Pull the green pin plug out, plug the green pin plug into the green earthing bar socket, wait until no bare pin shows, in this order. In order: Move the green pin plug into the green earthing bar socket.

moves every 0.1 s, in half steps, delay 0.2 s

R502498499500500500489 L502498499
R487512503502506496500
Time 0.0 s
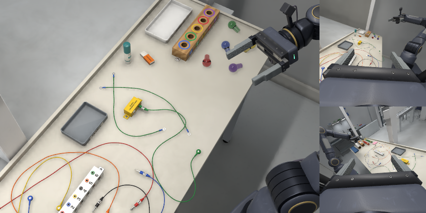C558 R555687395414525455462528588110e645666354 L462711301543515589589480460110e494654227

R463534509504514489477
R434560514508524481500 L500500497
R412580522510532474467
R399594527510538471500e436454503
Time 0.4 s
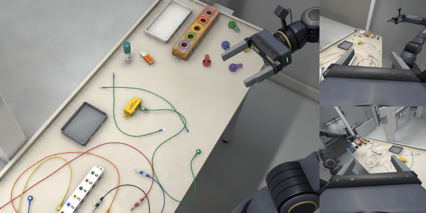C558 R551692396413530461469528591102e644664353 L462711301543515589589480460110e494654226

R396600530512540470484e425454509
R400598529512542470500
R402600527512542470489
R406600529512542470500
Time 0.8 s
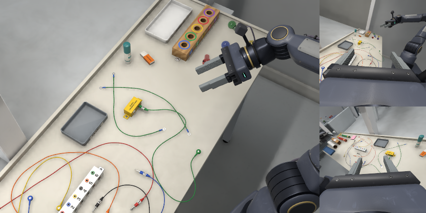C558 R530711402414549486498525597064e631655354 L462711301543515589589480460110e494654226

R411600530513540469500e312452486
R418602529513540472489
R424612530512540470500
R436606526512536473488
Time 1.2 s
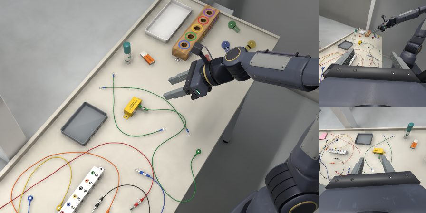C558 R511731408427567513530514595046e600644354 L461711301543515589589480460110e494654226

R451588519509528480500
R468568515506518488500
R482548509502508496500e445524518
R489534506e460518511 L503498500
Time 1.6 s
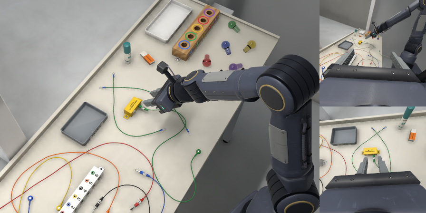C558 R498752413444576533551501586030e567647354 L461711300543515589589480460110e494654226

R494518502
R497510502
hold
R502500499
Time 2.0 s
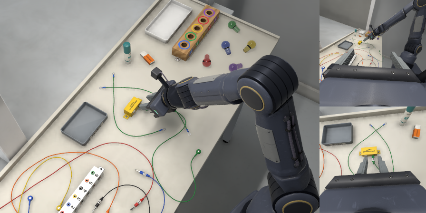C558 R496758414446577534553500585030e558651357 L461711300543515589589480460110e494654226

hold
R502500499
hold
hold
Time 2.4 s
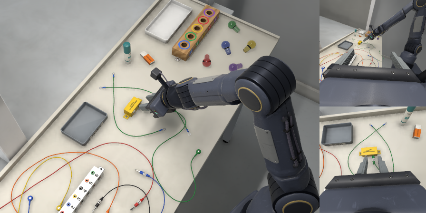C558 R496759414445576534553500585030e557651357 L461711300543515589589480460110e494654226

hold
hold
R504498499
hold
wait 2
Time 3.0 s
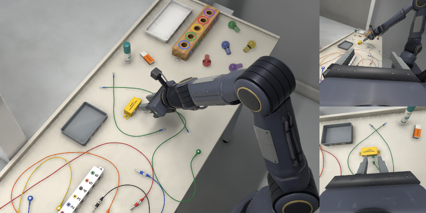C558 R496759414445577534553500585030e557651357 L461711301543515589589480460110e494654226

R498510501500500500490
R498524504
R495536507
R494536505
R494532505
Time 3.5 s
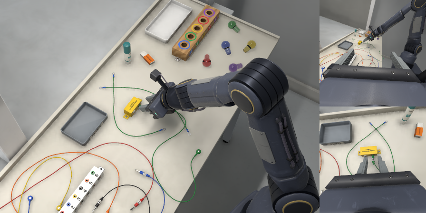C558 R495762415446577534553500585026e554653357 L461711301543515589589480460110e494654226

R495522504
R497514502
R500508500
hold
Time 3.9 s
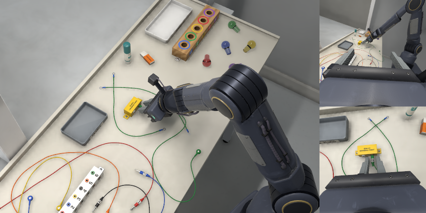C558 R494768416445577534553500585020e545658357 L461711301543515589589480460110e494654226

hold
hold
R502498499500500500480
hold
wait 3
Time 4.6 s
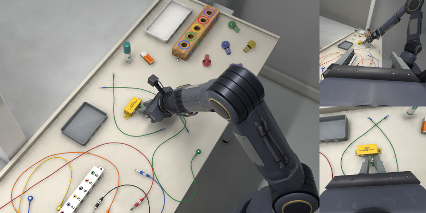C558 R494769416446577534553500585020e544659357 L461711300543515589589480460110e494654226

hold
hold
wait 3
R507500497
R514500492
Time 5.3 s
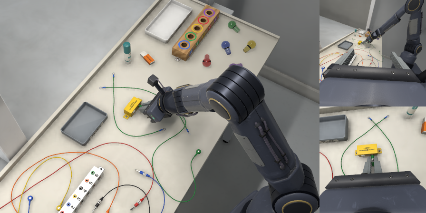C558 R494769416446577534553500585008e544659357 L461711300543515589589480460110e494654226

R523500487
R532498482
R533498481
R527498483
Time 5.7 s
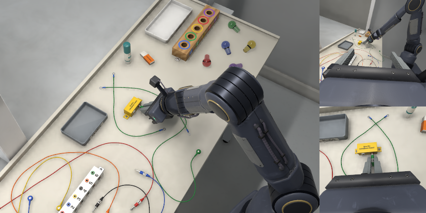C558 R496769414445576534553500585008e543658355 L461711301543515589589480460110e494654226

R522492485
R520486489
R515480493
R509482495
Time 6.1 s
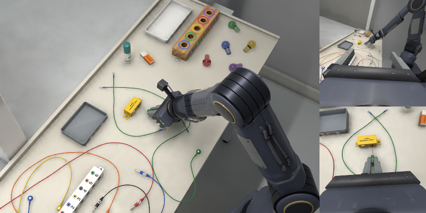C558 R501768411446577534553500585008e546656353 L461711300543515589589480460110e494654226

R503488498
hold
R503498500
R503498500
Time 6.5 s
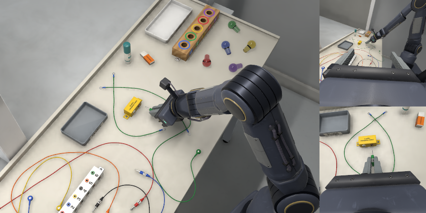C558 R502765410446577534553500585008e550653353 L461711301543515589589480460110e494654226

hold
Re505500506
Re515498516
R502496499e525494521
R497482493494506505500e547486527
R490464485483514511500
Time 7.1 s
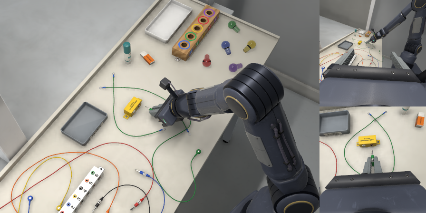C558 R502765410446577534553500585008e552653354 L461711300543515589589480460110e494654226

R483452475471524518500
R476448470460534524500
R474452467457536527500
R476460470462532523500
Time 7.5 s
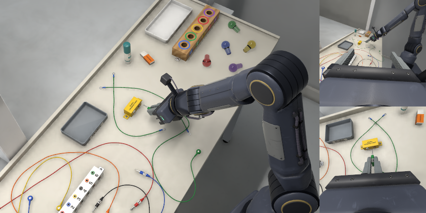C558 R500759407443576531561513579008e565649360 L461711300543515589589480460110e494654226

R476468470464528519500
R473470466461528518500
R464468452452534520500
R455470441442540523500
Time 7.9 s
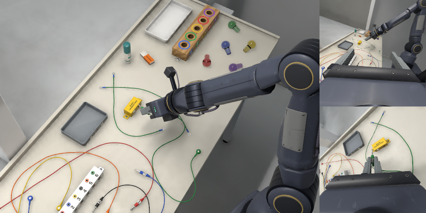C558 R495751402438574524572543554008e581650368 L461711300543515589589480460110e494654226

R449474436437542520500
R450482438435540518500
R450488435434540514500
R450494435432540511500
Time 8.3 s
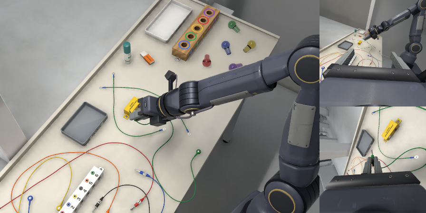C558 R486745391432572514573567512008e585652373 L461711301543515589589480460110e494654226

R450498435432540508500e472526532
R452500436431538507500
R453502438430538502500
R453506438429538498500
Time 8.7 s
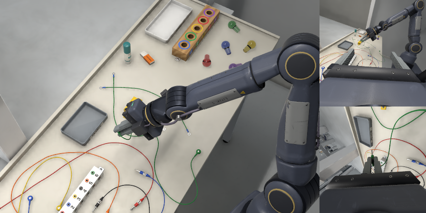C558 R475744378428570500563566459008e580655377 L461711301543515589589480460110e494654226

R452512436429538495500
R458516441434534491500
R467518452444528491500
R475518466458522492500e470536527
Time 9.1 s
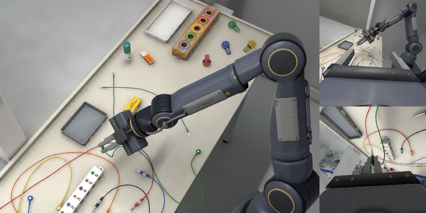C558 R465745366427566486546534418008e572661383 L461711301543515589589480460110e494654226

R483520475473514496500e475530520
R490518485485506497500e479520512
R497514490e484510502
R499508496e490506500
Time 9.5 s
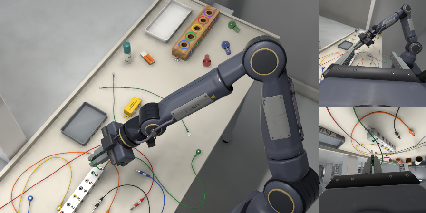C558 R459750358427565477532503405008e564668387 L461711301543515589589480460110e494654226

R500504497e494504499
Re497502500
R503500500
hold
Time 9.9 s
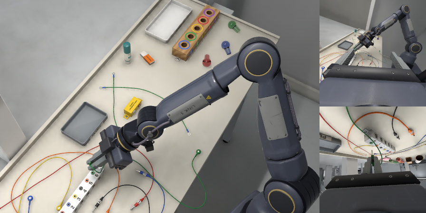C558 R458752356427564476532500405008e562669387 L461711300543515589589480460110e494654226

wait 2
R502500499
R502504499
R501508502
R501510502
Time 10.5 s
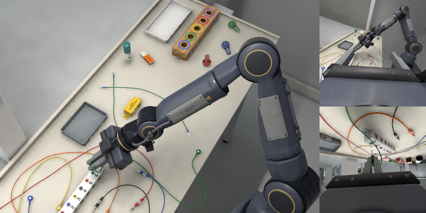C558 R458752356427564476532500405008e562669387 L461711301543515589589480460110e494654226

R501510502
R501512502
R503510500
R503510500
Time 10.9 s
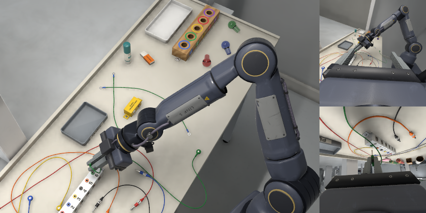C558 R458755357427564476532500405008e561670388 L461711301543515589589480460110e494654226

R502510499
R502512499
R502510499
R503510500
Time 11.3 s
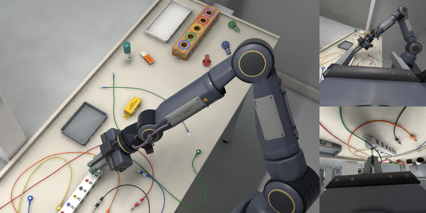C558 R458757357427564476532500405008e560671389 L461711301543515589589480460110e494654226

R503512500500502500500
R504512502
R504512502
R504514502
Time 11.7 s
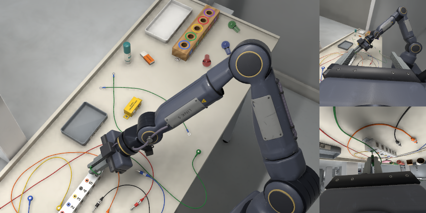C558 R457759357427564476531500405008e559672389 L461711300543515589589480460110e494654226

R503514500
R504514502
R504514502
R504516502
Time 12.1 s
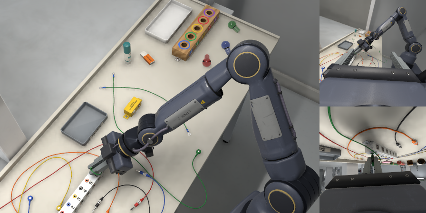C558 R457761357427564476531500405008e558673389 L462711300543515589589480460110e494654226

hold
hold
R503502500
R503496500
hold
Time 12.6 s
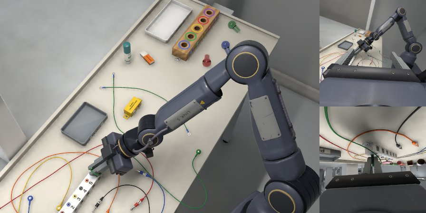C558 R457762357426563476531500405008e557674390 L461711300543515589589480460110e494654226

hold
hold
hold
R503496500500500500521
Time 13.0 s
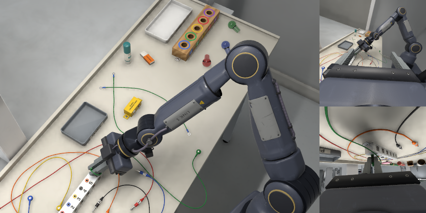C558 R457762357427564476531500405008e557674389 L461711300543515589589480460110e494654226

hold
hold
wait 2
R503496498
R504496499
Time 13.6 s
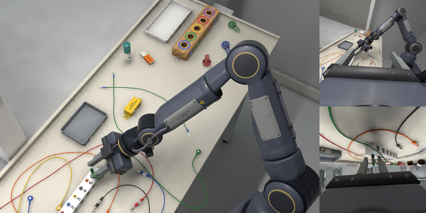C558 R458762357427564476531500405029e557673389 L461711301543515589589480460110e494654226

R514492502
R526484507
R544470513502500499500
R556460519502500493500
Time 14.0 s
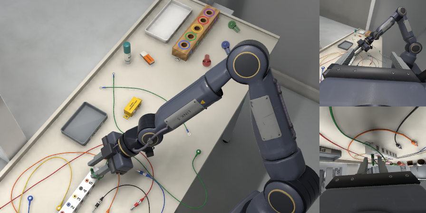C558 R458761357427564476531500405029e558673389 L461711300543515589589480460110e494654226

R559448519504500486500
R552442517505500483500
R547438514506498482500e558462477
R544438513506498482500e552466476
